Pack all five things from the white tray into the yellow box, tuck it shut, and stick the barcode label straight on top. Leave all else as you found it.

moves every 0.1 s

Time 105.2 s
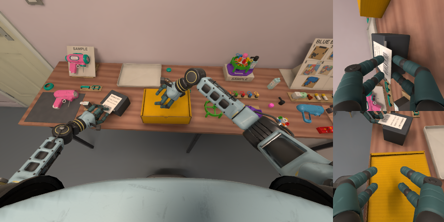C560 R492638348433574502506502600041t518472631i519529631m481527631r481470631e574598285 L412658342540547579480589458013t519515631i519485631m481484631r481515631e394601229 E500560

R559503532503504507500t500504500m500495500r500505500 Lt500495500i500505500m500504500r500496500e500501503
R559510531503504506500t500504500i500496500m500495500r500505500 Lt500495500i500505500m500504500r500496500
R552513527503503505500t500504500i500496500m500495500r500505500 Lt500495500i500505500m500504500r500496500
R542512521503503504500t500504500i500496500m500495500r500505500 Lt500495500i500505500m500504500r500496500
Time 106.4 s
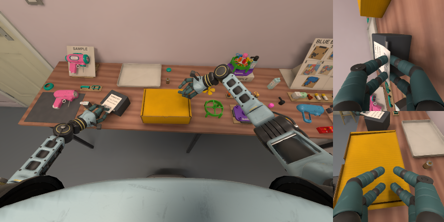C560 R519643363426567511512497599014t518486631i519516631m481511631r481487631e580595284 L412658343540546579480589458000t519505631i519492631m481492631r481506630e394601229 E500560

Rt500504500m500495500r500505500 L498489495t500490495
Rt500504500m500495500r500505500 L497484493i500517491
Rt500504500r500505500 L496476491502500499500
Rt500504500r500505500 L496468490505500498500
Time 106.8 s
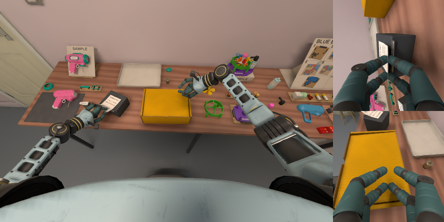C560 R518643363426567511512497599011t518491631i519518631m481506631r481492631e580595284 L411653341539546579480589458000t519504630i519493631m481493630r481505630e390597226 E500560

R501499498t500504501 L496461490508500496500r500489494
Rt501500500i500499500m500497499r500503499 L497458491510500495500
Rt500503498i500493498m500491496r500508496 L497461492510500495500
Rt500507496i500486496m500486493r500514493 L497468493508500496500
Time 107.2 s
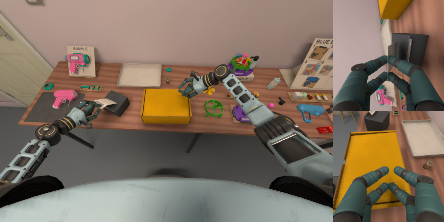C560 R519643363426567511512497599007t519494631i519517631m481506632r481493632e580596284 L410639338541536584485593467000t519504630i519493631m481493630r481505630e391595219 E500560

Rt500510496i500483494m500482491r500518491 L498478495506500498500
R500499499t500508497m500482491r500518491 L499488497
Rt500503499i500494498m500487494r500513494
Rt500498501i500502501m500495498r500505498
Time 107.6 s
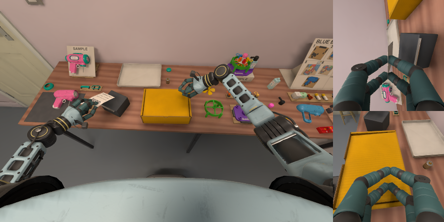C560 R519643363426567511512497599000t519498629i519510629m481505631r481494631e580595284 L409634337542531585486595472000t519504630i519493631m481493630r481505630e392595217 E500560

L501499499
Rm500496497
Rt500501499i500498499m500493496r500507496 L507499499e503503500
Rt500505497i500492496m500487493r500513493 L517499501500498500500
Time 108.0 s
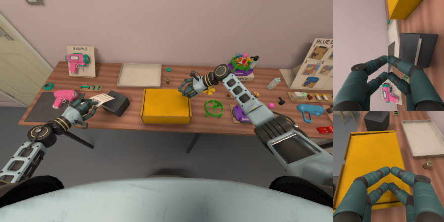C560 R519643363426567511512497599000t519496630i519512630m481506631r481494631e580595284 L410634337542531585486595472000t519504630i519493631m481493630r481505630e392596216 E500560

Rt500507496i500488495m500484491r500516491 L531499503500496500500
Rm500485491r500515491 L544499504500494500500
Rt500501500i500499500m500494497r500506497 L557497505501493499500e457460539
Rt500498501i500503501m500497498r500502498 L562496504502492499500e456457559
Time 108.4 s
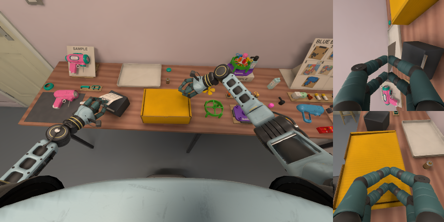C560 R519643363426567511512497599000t519497629i519509629m481505630r481494630e580595284 L424633340537530588489595472000t519504630i519493631m481493630r481505630e386590222 E500560

L560499502500490500500e476478557
Rm500497498 L559503502498489502500e504512541
Rt500503499i500495498m500492496r500508496 L564503502498490502500e524536529
Rt500507496i500489495m500486492r500514492 L569501503499491502500
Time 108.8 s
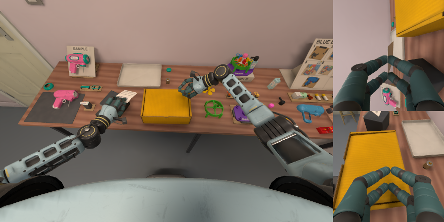C560 R519643363427567511512497599000t519496630i519512629m481506630r481493630e580595284 L446633341525530592492595471000t519504630i519493631m481493630r481505630e383590237 E500560

Rt500507496i500488495 L571499504499491501500
Rt500504498i500494497m500491495r500510495 L571498506499491500500
Rt500498501i500502501m500499499r500501499 L571498506499491500500e565543520
Ri500503501 L570498506500491500500e570536520
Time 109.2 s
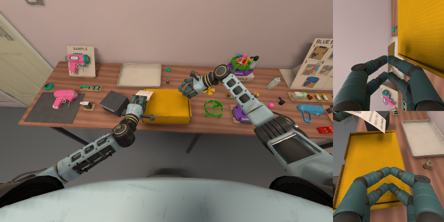C560 R518643363426567511512497599000t519497629i519510629m481506630r481494629e580596284 L470633344513531594495595470000t519504630i519493631m481493630r481505630e403608244 E500560

Rt500497502i500501502m500504501r500496501 L569499505500491501500e572528519
Rt500499502r500496502 L564503504500492500500e570520516
Rm500504501 L555510503500493500500e561511513
Ri500497501m500502501r500498501 L535519501499496500500
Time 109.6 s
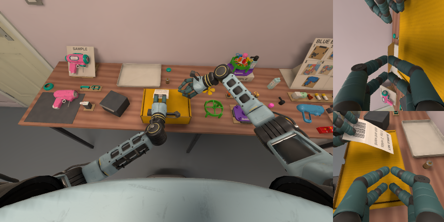C560 R518643363426567511512497599000t519495631i519511631m481509630r481490631e579596284 L492635346503531595497595469000t519504630i519493631m481493630r481505630e428616250 E500560

Rm500500501r500501500 L516526499498498500500
Ri500496501m500504501r500498500 L503526497495500500500
R497499499i500495500m500503500 L499522495492500499500
R489500499t500502499i500498499m500500499r500500499 L498516494488500500500
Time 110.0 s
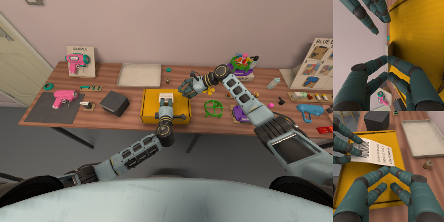C560 R518643363426567511512497599000t519495632i519509632m481512631r481489631e579596284 L497643346501535594498594465000t519504630i519493631m481493630r481505630e434617251 E500560

R478501500t500506497i500492496m500492497r500507497 L499513494486500500500
R462502500i500493496 L499510496486500500500
R449503500t500504499i500495498m500495499r500505499 L499508497488500500500
R448506500t500503499i500496498 L499505498492500500500
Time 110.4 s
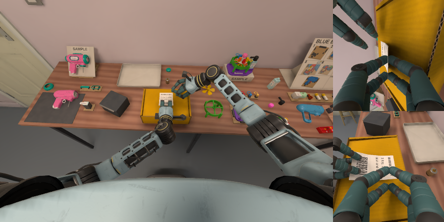C560 R507644363426567510512498599000t519496631i519508631m481507629r481493629e573596286 L496648344501550587498587450000t519504630i519493631m481493630r481505630e435617251 E500560

R456510500
R472513499m500497499r500502499
R485514499r500502499 Lt500492496i500518491m500515492r500489495
hold
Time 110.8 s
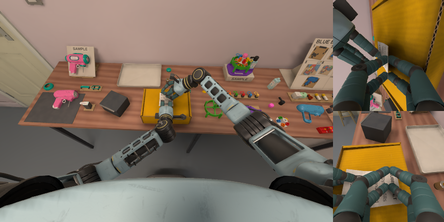C560 R495648364426567510512498599000t519496631i519509631m481507630r481493630e564596288 L497649344501553585498585447000t519504630i519493631m481493630r481505630e435617251 E500560

R498505498
Ri500496498r500502500
hold
hold
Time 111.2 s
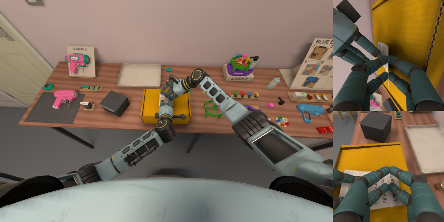C560 R495649364426567511512497599000t519496631i519509631m481507630r481494629e563596289 L497649344501553585498585447000t519505630i519493631m481494630r481505630e435617251 E500560

Rt500502499 Lt500496498i500509495m500508496r500494497
Lt500501500i500500499m500499500r500499500
Lt500502500i500498500m500498500r500502500
Lt500504500i500496500m500496500r500504500
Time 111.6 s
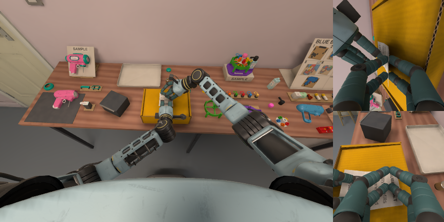C560 R495649364426567511512497599000t519496631i519509631m481507630r481494629e564596289 L497649344501553585498585447000t519506631i519492631m481492631r481506630e435617251 E500560

Lt500508500i500492500m500493500r500509500
Lt500509500i500493500m500494500r500510500
Ri500496498 Lt500509500i500496500r500510501
Lt500506500r500507501
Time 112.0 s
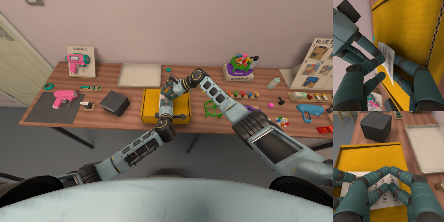C560 R495649364426567511512497599000t519496631i519509631m481507630r481494629e563596289 L497649345501553585498585447013t519515631i519486631m481486631r481515630e435617251 E500560

Lr500505501
L499500497t500499499i500504498m500503499r500498499
L499501496t500493498i500510496m500508497r500490496
L499501495t500489497i500515494m500514495r500483494
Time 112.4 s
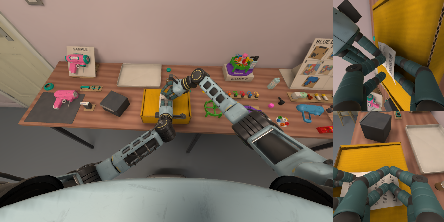C560 R495649364426567511512497599000t519496631i519509631m481507630r481494630e563596288 L497649344501553585498585447010t519515630i519488630m481488630r481516630e435617251 E500560

L499500495t500490497i500514495m500513495r500484494
L499499495t500494498i500508497r500490496
Rm500498500 L500499495t500498500i500503500m500502500r500496499
L500499494t500499500i500500501m500500501r500499500
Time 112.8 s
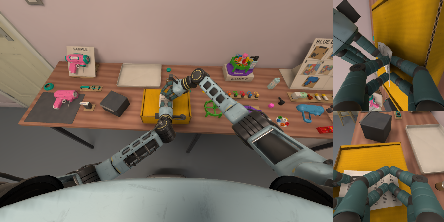C560 R495649364426567511512497599000t519496631i519509631m481506630r481493630e564596288 L497649344501553585498585447000t519509629i519495628m481495628r481508629e435617251 E500560

Ri500497499 Lt500501501i500499501m500498501r500501501
Rt500501499 L500498494t500502501i500498501m500497501r500503501
Li500498501m500496502r500503501
L500499495t500499500m500498501r500501500
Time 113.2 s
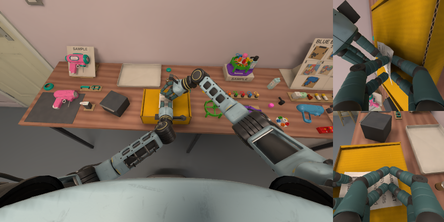C560 R495649364426567511512497599000t519496631i519509631m481506630r481493630e564596288 L497649343501553585498585447001t519511631i519494629m481492629r481511631e435617250 E500560

R500503499t500502499r500502499 L499499495t500499500i500498501m500499501
L499499494m500499501
L499499494i500498501
Ri500496498 L499499494
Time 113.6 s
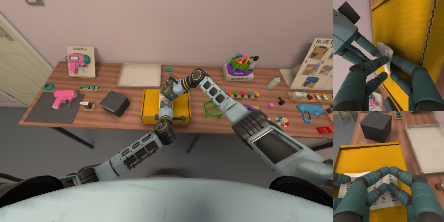C560 R494649364426567511512497599000t519495631i519509631m481505629r481492630e563596288 L497649342501553585498585447002t518511631i519492630m481490630r481512631e434617249 E500560

L500499495
L500500495
L500500495
L500500495
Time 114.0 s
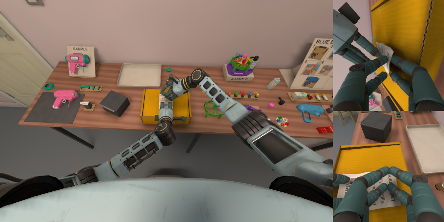C560 R494649364426567510512498599000t519495631i519508630m481505629r481491630e563596289 L497649341501553585498585447003t518511631i519491631m481490631r481512631e434617249 E500560

L499499495r500499500
Ri500497499 L499499494
L499499494t500502500i500497500m500498500r500502500
Lt500504500i500494500m500495500r500503500
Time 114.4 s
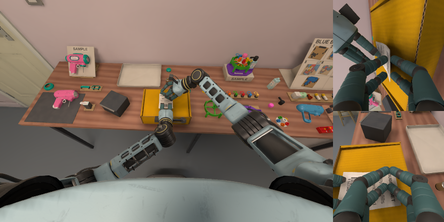C560 R494649364426567511512497599000t519495631i519509630m481505629r481491630e563596289 L497649340501553585498585447004t518511631i519491631m481490631r481512631e434618248 E500560

L500500499
L500500498
Rr500504499
hold
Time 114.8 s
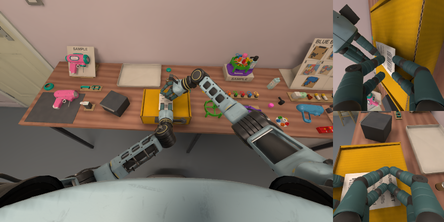C560 R494649364426567511512497599000t519495631i519509630m481505629r481491630e563596289 L497649339501553585498585447012t518515631i519486631m481485631r481514631e434618248 E500560

hold
hold
hold
L499500500
L498501500
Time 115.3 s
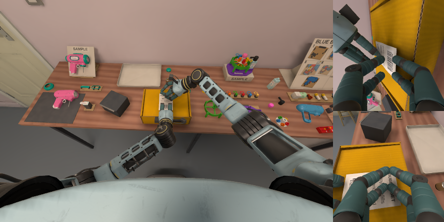C560 R494649364426567511512497599000t519495631i519509630m481505629r481491630e563596289 L497649339501553585498585447013t518515631i519485631m481485631r481515631e434618248 E500560

hold
hold
hold
L499498492
R501501499 L498496485499500499500t500506500i500494500m500494500r500506500e492501493
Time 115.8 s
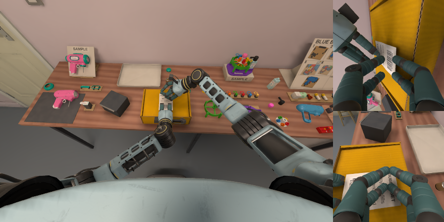C560 R494649364426567511512497599000t519495631i519509630m481505629r481491630e563596289 L496649339501553585498585447013t518515631i519485631m481485631r481515631e433618248 E500560

R501497495e509501498 L491491481497498494500t500514500i500487500m500487500r500514500
R500492489 L483485482495496488500r500513500
R500492480 L477480485494495484500i500491500
R500496473 L473478488493494482500t500503500
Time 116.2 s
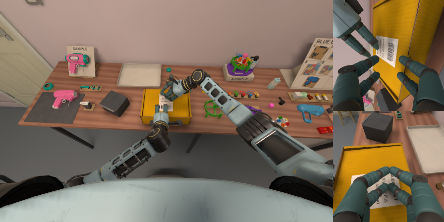C560 R495647360427567511512497599000t519495631i519509630m481506630r481492630e568597286 L492644332505557582510581443037t518528631i519474631m481474631r481527631e427617241 E500560

R500504475 L471477490493493481500
R500509483 L471477491493493480500
R500509491 L471478492492493480500
R500504496 L472479492492493481500
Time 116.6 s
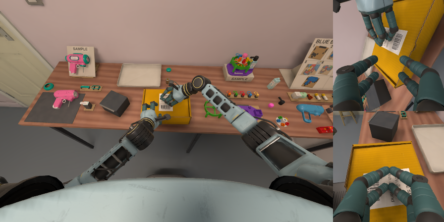C560 R495649354426567511512497599000t519495631i519509630m481506630r481493630e572601282 L482636329513562577533571437039t518528631i519472631m481472631r481528631e418615236 E500560

R500496493 L477483493494494485500e480492491
R500492487m500498499 L483487494496496489500
R500492479 L491492497
R500497474
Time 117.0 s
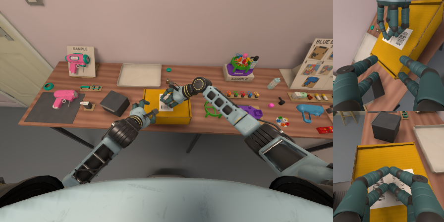C560 R495647351427567511512497599000t519495631i519509630m481506630r481493630e575602279 L475632327519565574547560435039t518528631i519472631m481472631r481528631e412613233 E500560

R500505477
R500510484 L500500499
R500508492
hold
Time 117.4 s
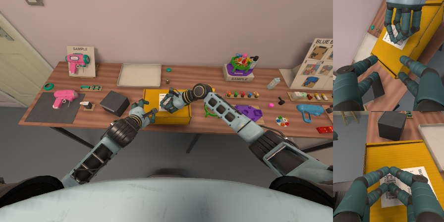C560 R494650345426567511512497599000t519495631i519509630m481506630r481493630e577604276 L475631327519565574547560435039t518528631i519472631m481472631r481528631e412613233 E500560

R500502498
hold
Ri500496498
hold
hold
Ri500496499
L501499499
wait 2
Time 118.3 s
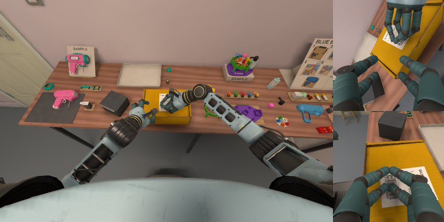C560 R495650344426567511512497599000t519495631i519508631m481507630r481493630e578604275 L475631327519565574547560435039t518528631i519472631m481472631r481528631e412613233 E500560

hold
R501492499i500497498
R504481498t500497500i500501499m500502500r500498500
R518468497t500488501i500509500m500509501r500491501
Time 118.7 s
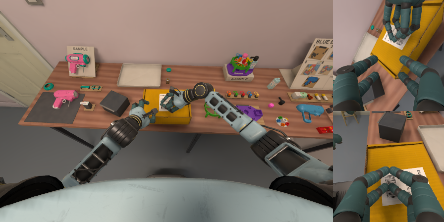C560 R496646344426567511512497599000t519494631i519509630m481508630r481492630e579603275 L475631327519565574547560435039t518528631i519472631m481472631r481528631e413613233 E500560

R534462495t500483500i500514500m500514501r500486501 L500499498
R548460493t500485500i500513501m500513501r500487501
R552462492t500491500
R545469493 L500500499
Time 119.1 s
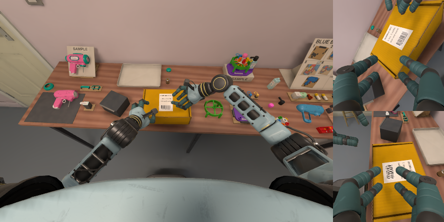C560 R511633342427567511512497599028t519478631i519522631m481521631r481479631e591599272 L475631327519565574547560435039t518528631i519472631m481472631r481528631e412613233 E500560

R534477494m500502500
R519486497t500501500i500499500
Rt500501500i500499500
hold
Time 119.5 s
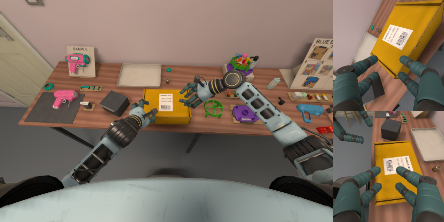C560 R518628341426567511512497599027t519478631i519522631m481522631r481478631e597596269 L475631327519565574547560435039t518528631i519472631m481472631r481528631e412613233 E500560

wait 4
R499500498
hold
hold
R499499499
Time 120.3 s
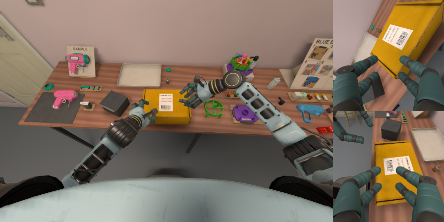C560 R518628341426567511512497599027t519478631i519522631m481522631r481478631e597596269 L475631327519565574547560435039t518528631i519472631m481472631r481528631e412613233 E500560

hold
hold
hold
hold
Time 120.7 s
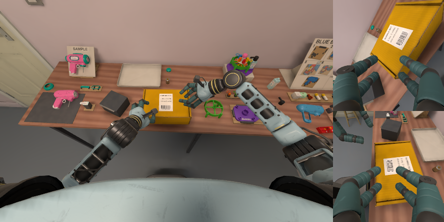C560 R518628341426567511512497599027t519478631i519522631m481522631r481478631e597596269 L475631327519565574547560435039t518528631i519472631m481472631r481528631e412613233 E500560

hold
hold
hold
hold
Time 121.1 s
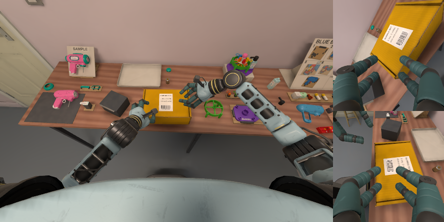C560 R518628341426567511512497599027t519478631i519522631m481522631r481478631e597596269 L475631327519565574547560435039t518528631i519472631m481472631r481528631e412613233 E500560

done
